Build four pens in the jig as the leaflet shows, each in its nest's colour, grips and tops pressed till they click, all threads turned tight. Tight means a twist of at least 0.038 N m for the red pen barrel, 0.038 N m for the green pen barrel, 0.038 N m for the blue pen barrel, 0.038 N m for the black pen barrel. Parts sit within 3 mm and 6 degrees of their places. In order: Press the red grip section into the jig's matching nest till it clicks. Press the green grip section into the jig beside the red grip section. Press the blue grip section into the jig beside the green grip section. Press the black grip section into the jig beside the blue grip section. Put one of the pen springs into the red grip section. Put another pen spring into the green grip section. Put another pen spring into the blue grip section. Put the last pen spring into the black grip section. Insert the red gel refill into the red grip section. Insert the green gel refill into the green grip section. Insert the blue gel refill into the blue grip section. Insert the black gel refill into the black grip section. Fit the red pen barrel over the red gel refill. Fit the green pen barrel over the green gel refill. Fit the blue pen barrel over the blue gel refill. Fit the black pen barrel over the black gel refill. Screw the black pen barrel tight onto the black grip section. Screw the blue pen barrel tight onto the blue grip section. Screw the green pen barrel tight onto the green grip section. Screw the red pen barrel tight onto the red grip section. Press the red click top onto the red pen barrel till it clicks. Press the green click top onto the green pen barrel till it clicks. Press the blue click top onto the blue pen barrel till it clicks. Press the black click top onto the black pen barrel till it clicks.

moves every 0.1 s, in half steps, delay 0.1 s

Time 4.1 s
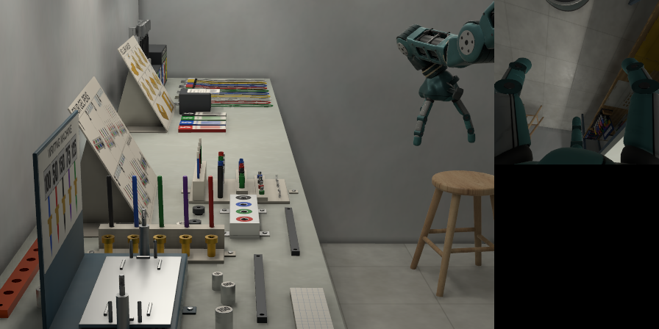C515 R619614748500600500404500526148t500416653i573542653m427542653e627550692

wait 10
Rt500506500i495497500m505497500
R498500499t500512500i490494500m510494500
Rt500511500i490494500m510494500
Rt500509500i491495500m509495500
Rt500506500i491495500m509495500
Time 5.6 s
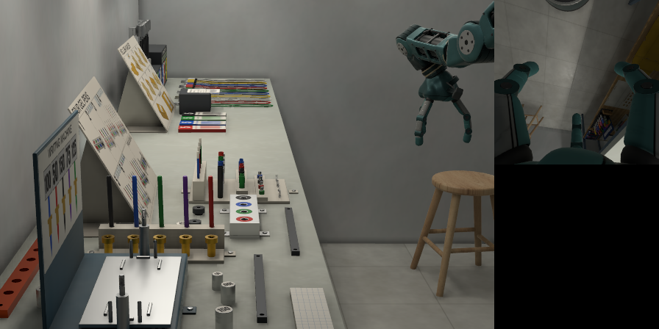C515 R619614748500600500404500526125t500429653i561535653m439535653e627550692

Rt500505500i491495500m509495500
Rt500505500i491495500m509495500
Rt500507500i491495500m509495500 B500500499
Rt500508500i490494500m510494500 B503500494
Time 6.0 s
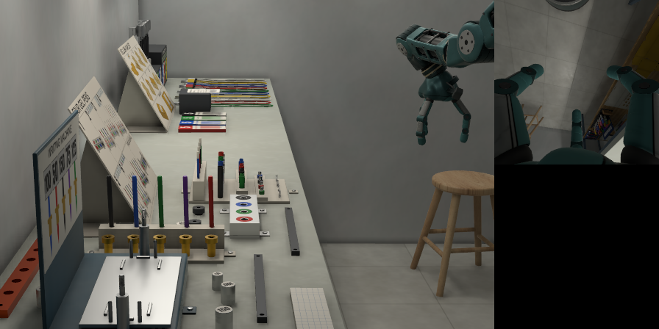C515 R619614748500600500404500526107t500435653i552530653m448530653e627550692

Rt500508500i490494500m510494500 B508500484
Rt500508500i490494500m510494500 B513500471
Rt500508500i490494500m510494500 B518499459
R499502502t500508500i489494500m511494500 B523499449
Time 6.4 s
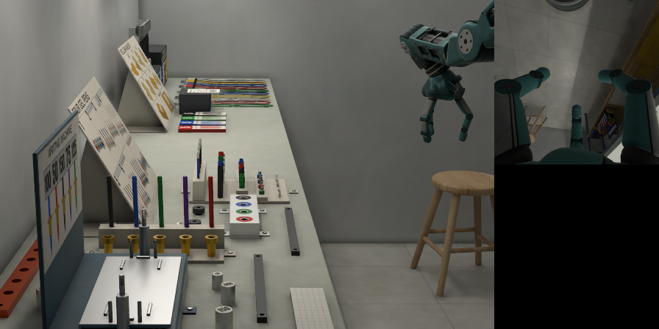C515 R623614753500600500406500533078t500447653i538522653m462522653e627550696

Rt500509500i489494500m511494500 B528499441
Rt500512500i489493500m511493500 B531498434
Rt500512500i489493500m511493500 B534498426
R502500501t500513499i488493499m512493499 B535497423
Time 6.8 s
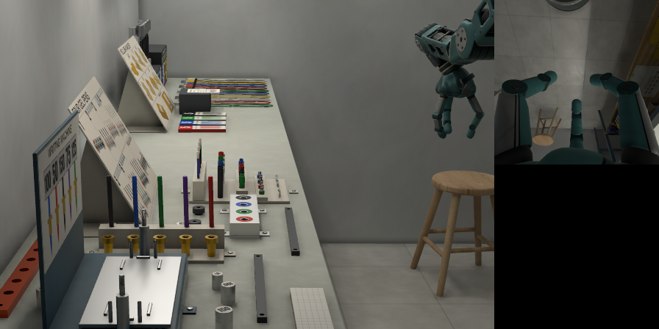C515 R636614764500600500414500550049t500460653i525515653m475515653e630550708

Rt500513499i494497499m506497499 B537497420
Rt500513500i495497500m505497500 B538497418
Rt500512500i497498500m503498500 B539497418
Rt500504499i493496498m507496498 B537497420
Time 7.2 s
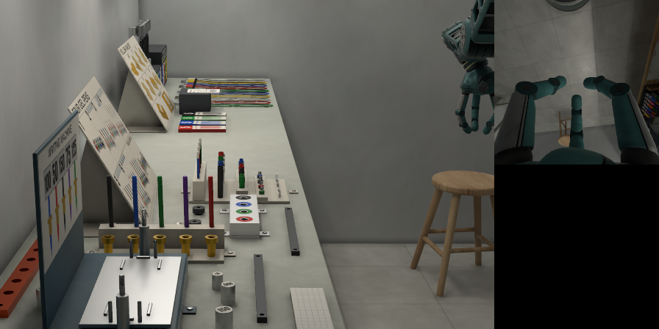C515 R655614774500600500428500569027t500476653i518510653m482510653e635550721

Rt500517492i476486486m524486486 B535497423
Rt500502500i499499500m501499500 B533497429
Rt500512496i489493493m511493493 B530498436
R500500500t500495504i510506505m490506505 B527498444
